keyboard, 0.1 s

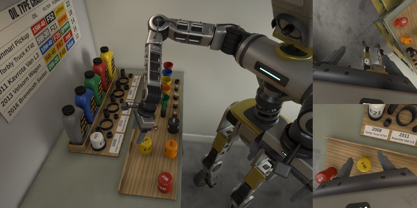R -81 687 535, -32 94 -11, -31 1 95, 73. L 277 457 232, 0 100 0, -50 0 86, 110. Base. Camera 812, 0 69 72, 100 0 0

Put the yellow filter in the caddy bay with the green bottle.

R> d10 f4 s1 e3
